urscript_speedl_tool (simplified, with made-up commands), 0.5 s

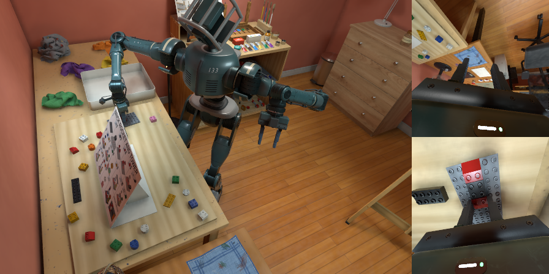R -391 997 1112, 0 100 -1, -53 1 85, 31. L 305 754 738, -12 88 -45, 97 0 -24, 50. Base. Camera 1037, 5 71 71, 100 -7 0

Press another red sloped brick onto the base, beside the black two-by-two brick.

right: speedl(in_tool([-0.002, 0.003, 0.014, -0.02, -0.01, 0.00]), a=5)
right: rq_move(253)
left: speedl(in_tool([0.000, 0.000, 0.000, 0.00, 0.00, 0.00]), a=5)
left: rq_move(139)
set_base([0.000, 0.000, 0.000])
